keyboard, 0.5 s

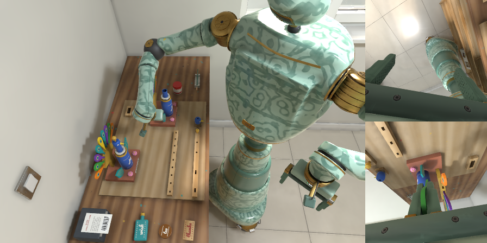R -179 906 705, 3 86 51, -100 -1 7, 6. L 321 740 270, 0 100 0, -70 0 71, 110. Base. Camera 1126, -4 80 60, 100 5 0

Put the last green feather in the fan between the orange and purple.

R> a35 f15 w67 i5
